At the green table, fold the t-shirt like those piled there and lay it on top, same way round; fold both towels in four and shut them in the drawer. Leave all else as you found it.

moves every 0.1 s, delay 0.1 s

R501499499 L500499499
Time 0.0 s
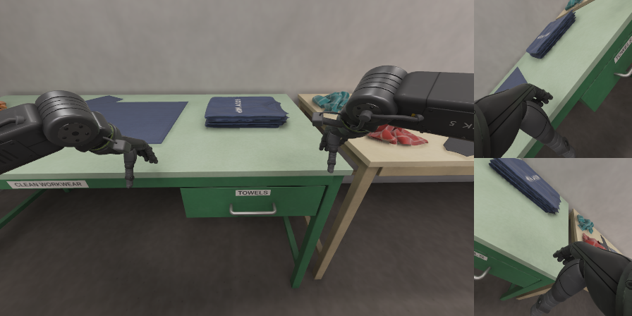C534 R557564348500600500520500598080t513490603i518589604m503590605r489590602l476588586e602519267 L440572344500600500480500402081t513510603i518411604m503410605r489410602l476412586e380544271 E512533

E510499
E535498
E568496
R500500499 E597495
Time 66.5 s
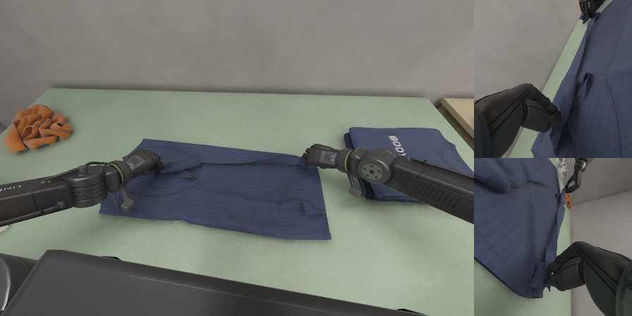C554 R560627338502582557403488521000t512531605i518543606m502542607r489539602l477540592e624567255 L439622327501592540438532428000t513466604i518456606m503460606r490462603l477460592e373554251 E509554

hold
hold
hold
hold
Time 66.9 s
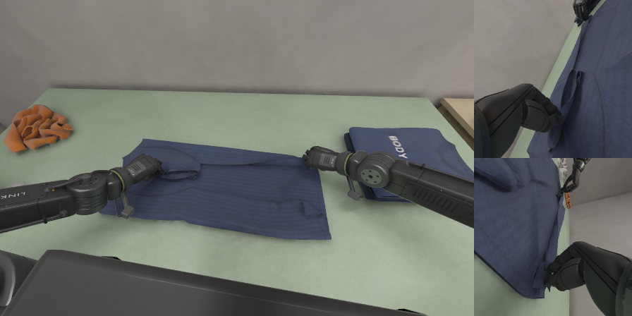C554 R560628338502581559403487520000t512531605i518543606m502542607r489539602l477540592e624567254 L439625326502591542436533431000t513466604i518456606m503460606r490462603l477460592e373554252 E509554

hold
hold
hold
R501500498 L501499499
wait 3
R500499499
hold
hold
R500500496 L500500496500502501500
R500500494501500499500 L500501493500504502500
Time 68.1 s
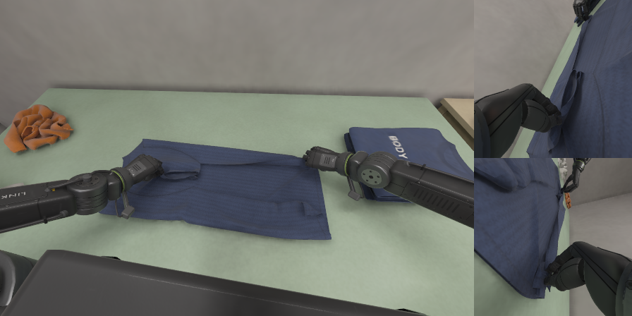C554 R560628338502581559403487521000t512531605i518543606m502542607r489539602l477540592e624567254 L439625326502591542436533431000t513466604i518456606m503460606r490462603l477460592e373554252 E509554

R500501492 L499502491499506503500
R500501491501500500500 L499502490499507503500
R501501490502500500500 L498502490498507503500
R501501490 L499501489498507503500
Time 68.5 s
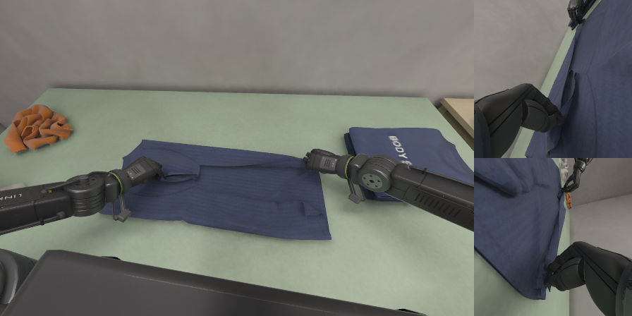C554 R560628336502580559403488520000t512531605i518543606m502542607r489539602l477540592e625567253 L439626323502591541431531435000t513466604i518456606m503460606r490462603l477460592e373553250 E509554

R501501490 L499502489498507503500
R500501491501500500500 L499502489498507503500
R500501491501500500500 L499502489498507503500
R500501491 L499502490499507503500
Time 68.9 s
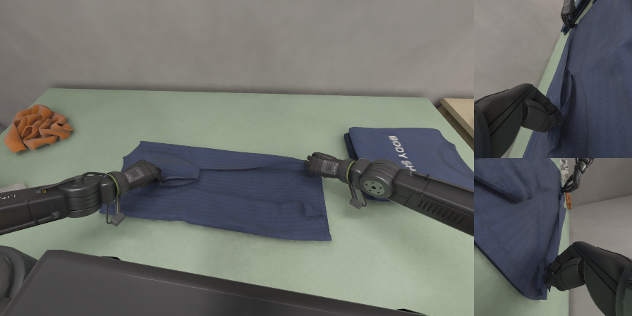C554 R560628333502580561403488520000t512531605i518543606m502542607r489539602l477540592e625568250 L439627320502592539425527439000t513466604i518456606m503460606r490462603l477460592e373552249 E509554

R500500493501500500500 L499501492499505502500
hold
hold
hold
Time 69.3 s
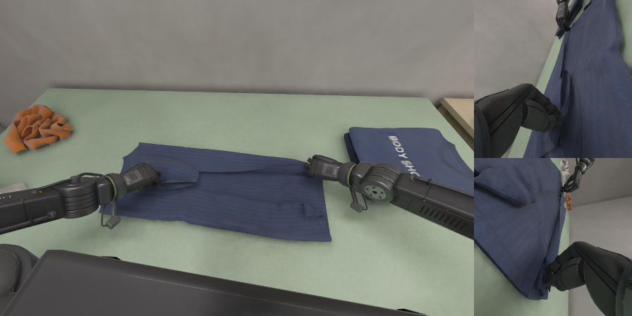C554 R560629331502579561403487520000t512531605i518543606m502542607r489539602l477540592e626568248 L438627318502593538422525443000t513466604i518456606m503460606r490462603l477460592e373551248 E509554

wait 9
R501500499 Lt505463477
R502500500t505532483i498485493m502492495r500505501l498504501 Lt504472484i498516492m501506495r499495501l498496501
R503500500t502507496i499507500m501510500r498515502l497515502 L500500498t501496496i500496499m500489499r499485502l496485502
R504499500t501483499i500519500m500521499r499525501l499524501 L500499497t499519500i499481500m500476500r499473500l499477501
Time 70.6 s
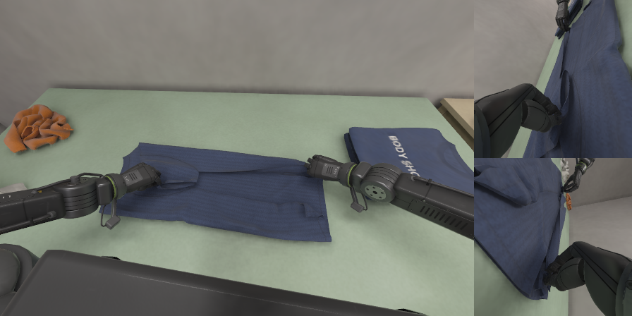C554 R561629331502579561403487520000t512532605i518544606m504543607r489541602l476542593e626568248 L438627318502593537421524443000t514465604i519456606m503459606r489459603l476458592e373551248 E509554

R504499500t500477500i500522499m499522499l502523499 Lt499525501i499479500m501475500r499476499l501477499
R504499500t500475500i500520498m500516498r501511499 L500499497t499526502i499479499r501484498
R503499500t500489500i500510499m500508499r502508499l502508498 L500499496t500512500i500490499l501492498
R503498499i500503500 L500498496i500497499l501496499
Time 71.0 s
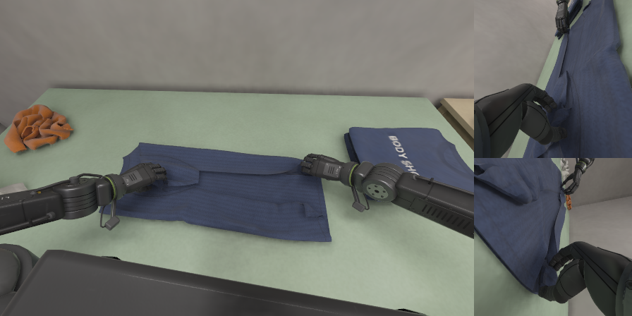C554 R562629332502579561403487520042t513511604i517567605m503566605r488563603l476567593e626567248 L438627317502593537421524443043t513488605i518433605m504433606r489433602l476433592e373551247 E509554

R503497498t500501500 L500496495r500499500
R503496496 L500495494i500501500
R503494495 L500493493
R503492494 L499491493
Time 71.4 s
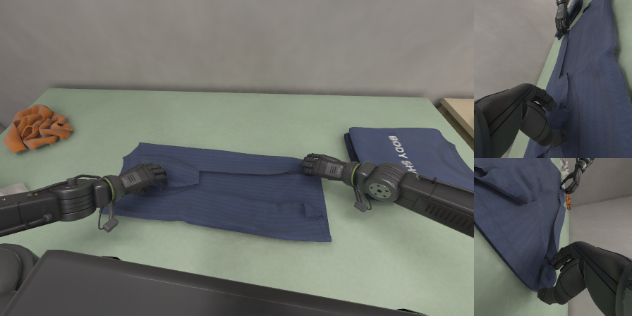C554 R563628331502579561403487520044t513511604i518568605m503567605r490568602l477570592e626566248 L438626316502593537421524443045t513490604i518432605m504432606r489432602l477430592e373550246 E509554

R501490494497500500500 L499489495498502501500
R497488494493499500500 L498488499495504502500
R493486494490499500500 L498487502493505502500
R489485494489499500500 L498486504493506502500
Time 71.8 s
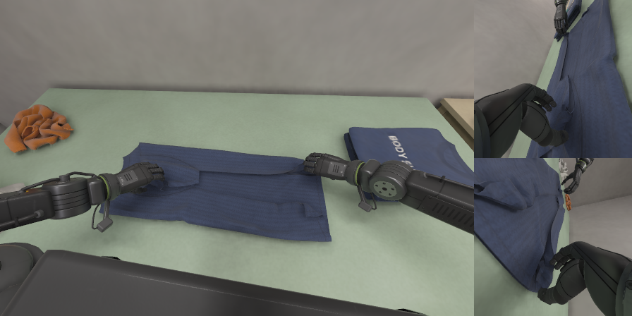C554 R563625330502581558403488520044t513511604i517568605m503567605r490568602l477570592e627564247 L438623315501594535420522444045t513490604i518433605m504432606r489432602l477430592e373547245 E509554

R485483493489499500500 L496485506493506502500
R480481491489499500500 L496483508493506502500
R476479491489499500500e497492516 L495482510493506502500
R472478491488499500500 L495481513493506501500
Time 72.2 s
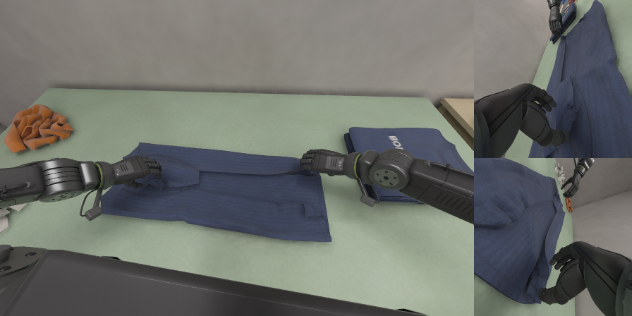C554 R558620327502588548403491520044t513511604i517568605m503567605r490568602l477570592e627562249 L436618316501596527416515448045t513490604i518433605m504432606r489432602l477430592e374537250 E509554

R469476491488499500500 L496480517493506501500e547418564
R468476491489499500500 L500481518493507501500e561420570
R477482493492499500500 L505487514e551446554
R486489495 Le532472532
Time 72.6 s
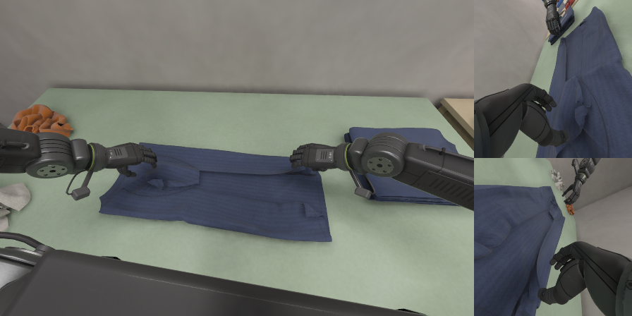C554 R548613324502593537402494520044t513511604i517568605m503567605r490568602l477570592e625560255 L434612321500598520413509452045t513490604i518433605m504432606r489432602l477430592e385514265 E509554

hold
hold
L500499498500501500500
hold
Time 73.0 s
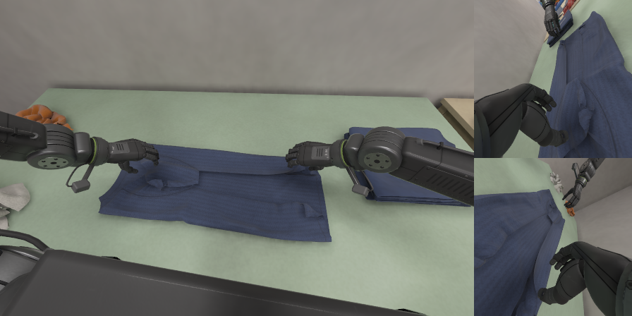C554 R546611323502594534402494520044t513511604i517568605m503567605r490568602l477570592e624560258 L435611322501598518412509454045t513490604i518433605m504432606r489432602l477430592e393507273 E509554

hold
L500500499
B500501501
B497508504
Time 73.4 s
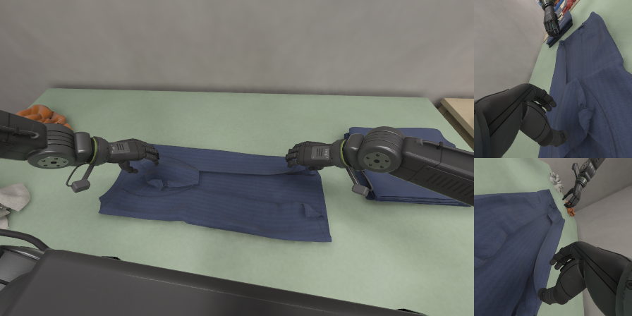C554 R546611323501594534402494520044t513511604i517568605m503567605r490568602l477570592e624560258 L435611322501598517412509454045t513490604i518433605m504432606r489432602l477430592e394506274 E509554

B492521509
B488536514
B484547519
B481553522
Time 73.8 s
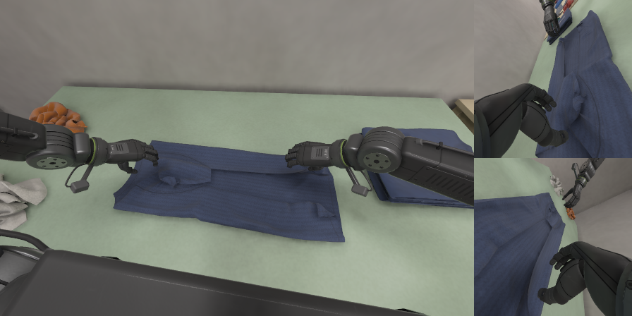C554 R545611323501594534402494520044t513511604i517568605m503567605r490568602l477570592e625560257 L434611322500598517412508454045t513490604i518433605m504432606r489432602l477430592e395506275 E509554

B481553523
B483548521
B487539517
B491526511
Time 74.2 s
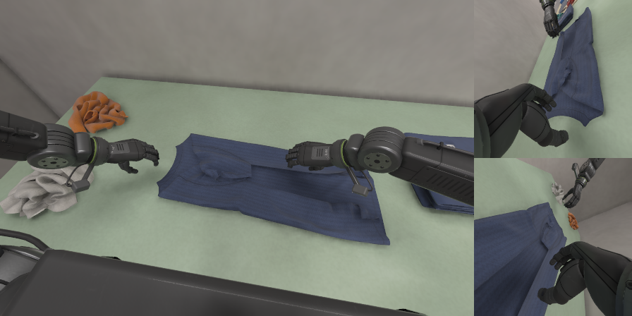C554 R547611323502594534402495520044t513511604i517568605m503567605r490568602l477570592e628560258 L435612322501598518412509454045t513490604i518433605m504432606r489432602l477430592e398506275 E509554

hold
hold
hold
hold
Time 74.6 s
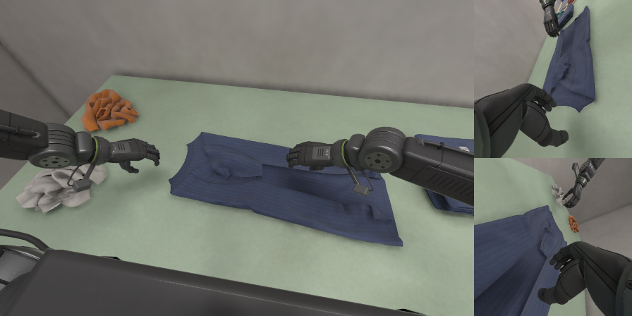C554 R547611323501594534402494520044t513511604i517568605m503567605r490568602l477570592e624560258 L435611322501598517411509454045t513490604i518433605m504432606r489432602l477430592e394506274 E509554

hold
hold
hold
hold
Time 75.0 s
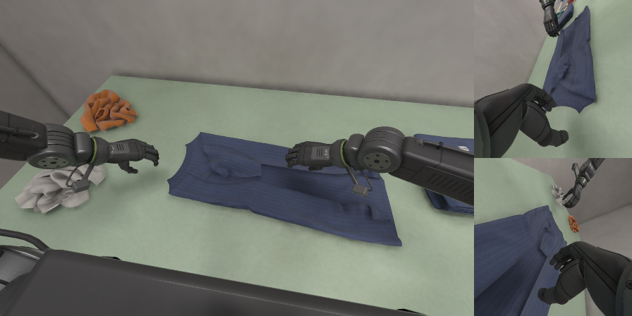C554 R546611323502594534402494520044t513511604i517568605m503567605r490568602l477570592e625560258 L435611322501598517412509454045t513490604i518433605m504432606r489432602l477430592e394506274 E509554

hold
R481498498497500500500t500504500i500498500r500498500l500498500 L504493502499502500500t500496500i500501500m500502499r500502500l500502500
R460497496494500500500t501514499i500493500m500497500 L506487505497503500500t501487499i500506500m500504499e526481515
R444496496491500500500t500505500i500498500m500499500 L509483508496505501500t500495500i500502500m500502500e535476518
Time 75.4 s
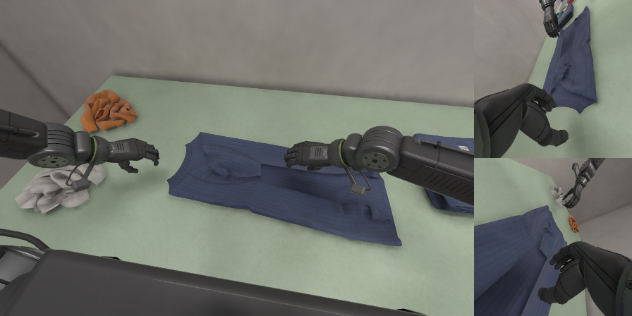C554 R543611323502594533402495520042t513513604i517567605m503567605r490567602l477569592e624560259 L435610323501599517411508455042t513488604i518433605m504433605r489433602l477431592e394506274 E509554

R439497496490500501500t500498500m500499500 L511481510495506501500t500502500e536477517
R439497495490500501500 L512481510494506501500e534480515
R440497494490500501500 L512481509494506501500e531483512
R441497494490500501500 L512482508494506501500e522488508
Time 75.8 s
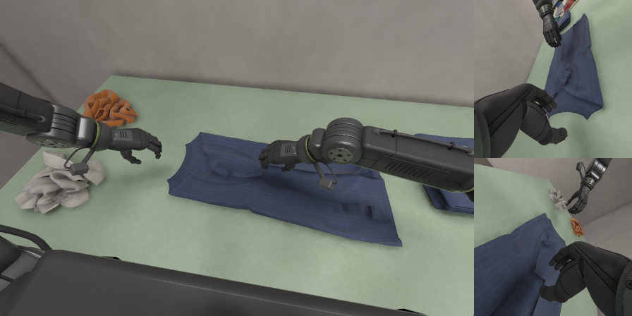C554 R525611321501597522402497521039t513514604i518565605m503566605r490566602l477568592e615562273 L438605326500599511409505460039t513486604i518435605m504434605r489434602l477432592e405498279 E509554

R442497494490500501500 L512482509495506501500e513492504
R444498494489500501500 L512482510495506501500e506496502
R446498494489500501500 L512483510495506501500e503498501
R448499494490500501500 L513483510495506500500e503500502
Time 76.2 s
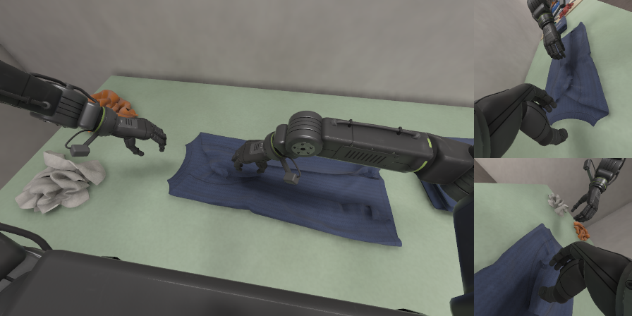C554 R507610319501599511402499521040t513513604i518565605m503566605r490566602l477568592e602564287 L442600329500600505406502466040t513487604i518435605m504434605r489434602l477432592e410495281 E509554

R450499494491500501500 L513483510495505500500e503501503
R451500494493500501500 L513484510496506500500e502501503
R453501493 L514485509498506500500e502501504
R454503493 L514485509499506500500e502501504
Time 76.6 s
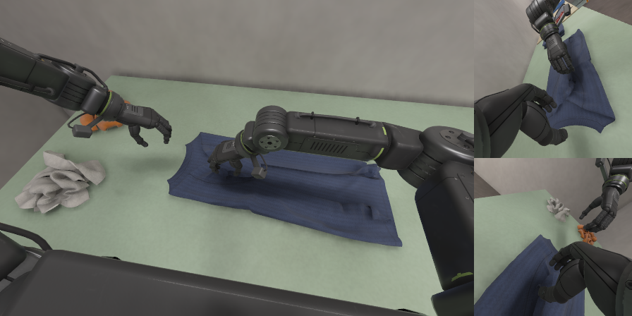C554 R491610317500600501402500521040t513513604i518565605m503566605r490566602l477568592e588565295 L446594332500600500404500472040t513487604i518435605m504434605r489434602l477432592e412494281 E509554

R455504492 L514485509500506500500e502501504
R457506492 L515486509500506500500e502502505
R458508493 L515486510500506500500e502503506
R460510493 L516487510500506500500e502503507
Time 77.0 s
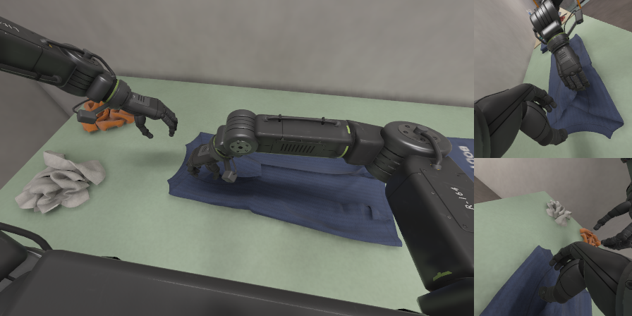C554 R477612315500600499402501521040t513513604i518565605m503566605r490566602l477568592e575567300 L450590335500600500402500478040t513487604i518435605m504434605r489434602l477432592e412494282 E509554

R462512493 L516487510501507500500e502504507
R463512492 L516487509501507500500e503504508
R466512492 L515488509501506500500e503505508
R475508494 L511491506500504500500
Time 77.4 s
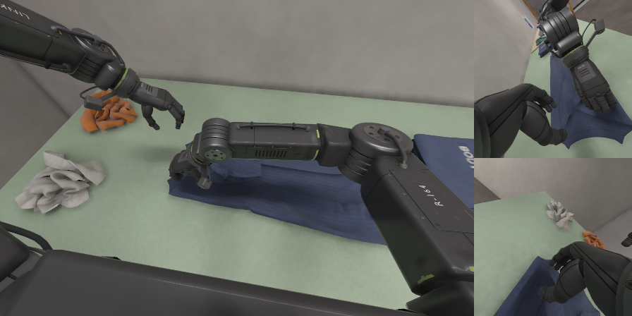C554 R465616313500600499402500521040t513513604i518565605m503566605r490566602l477568592e563569302 L455586339500600500401500486040t513487604i518435605m504434605r489434602l477432592e413495284 E509554

L507495503
hold
hold
hold
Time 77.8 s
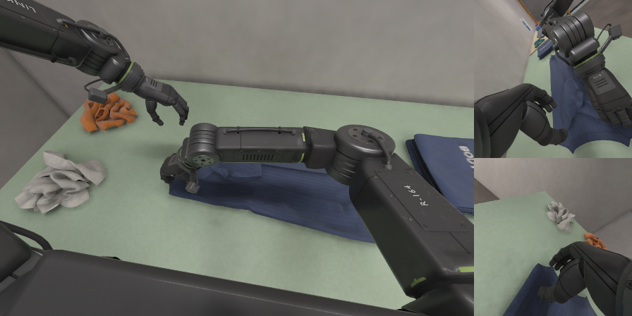C554 R460617312500600500402500521040t513513604i518565605m503566605r490566602l477568592e557571302 L457585340500600500401500488040t513487604i518435605m504434605r489434602l477432592e414496285 E509554

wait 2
R501500499 L499498500501500499500
L496494504504498497500
L490488510508496494500e484504491
L483481516513493490500e476506484
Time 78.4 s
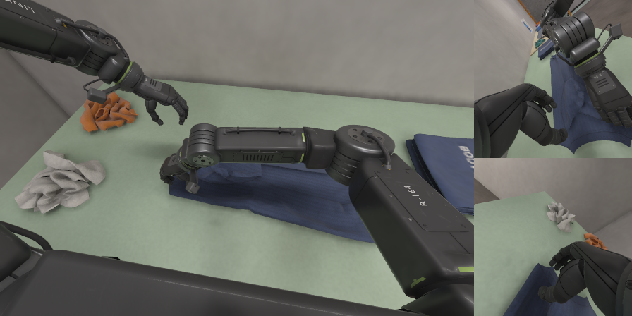C554 R460617312500600500402500521040t513513604i518565605m503566605r490566602l477568592e557571302 L457584341501600501401501488040t513487604i518435605m504434605r489434602l477432592e413496284 E509554

L475475521517489486500e467509477
L466469526522486483500e459515470
L458466529526483481500e452524464
L450466530529480480500e447534460
